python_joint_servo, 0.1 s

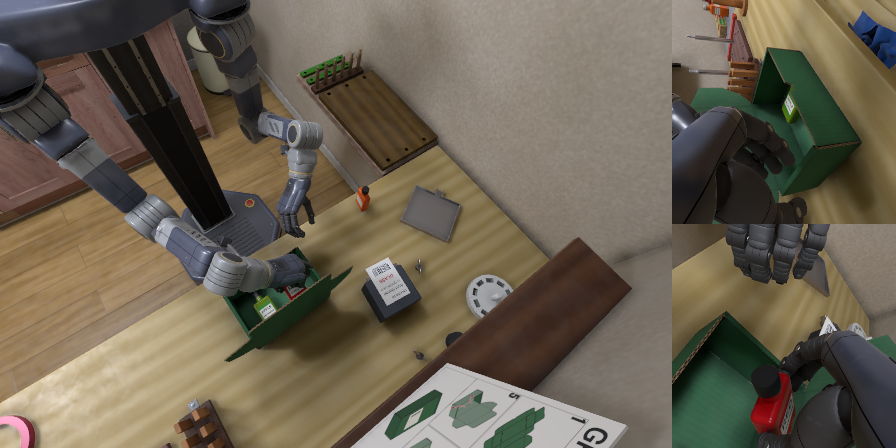R joints -17 43 2 67 31 -86 -73, 570 30 122, 23 0 -97, 4 100 1, 45, tips 14 15 124, 24 76 125, 6 76 126, -10 43 56, -22 42 51. L joints 24 9 -20 115 37 -86 -93, 470 142 142, 61 9 -79, -8 100 5, 30, tips 15 -24 124, 21 -69 125, 4 -70 126, -12 -70 122, -27 -72 109. Torso joints 658. Base. Camera 777 -69 953, -29 32 -90, 62 78 7
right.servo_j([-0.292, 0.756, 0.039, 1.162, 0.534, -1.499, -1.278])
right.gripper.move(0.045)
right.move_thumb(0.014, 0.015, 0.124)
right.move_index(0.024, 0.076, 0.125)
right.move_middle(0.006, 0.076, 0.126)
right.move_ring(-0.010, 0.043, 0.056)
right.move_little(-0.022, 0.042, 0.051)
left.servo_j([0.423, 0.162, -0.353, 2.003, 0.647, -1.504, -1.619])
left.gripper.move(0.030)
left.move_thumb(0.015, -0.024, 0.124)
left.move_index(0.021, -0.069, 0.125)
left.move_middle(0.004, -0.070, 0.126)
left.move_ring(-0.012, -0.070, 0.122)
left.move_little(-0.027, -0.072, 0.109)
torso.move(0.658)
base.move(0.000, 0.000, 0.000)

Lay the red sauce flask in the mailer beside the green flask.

right.servo_j([-0.292, 0.728, 0.029, 1.080, 0.540, -1.415, -1.351])
right.gripper.move(0.031)
right.move_thumb(0.016, 0.038, 0.120)
right.move_index(0.023, 0.064, 0.123)
right.move_middle(0.005, 0.065, 0.123)
right.move_little(-0.021, 0.041, 0.051)
left.move_little(-0.028, -0.072, 0.109)
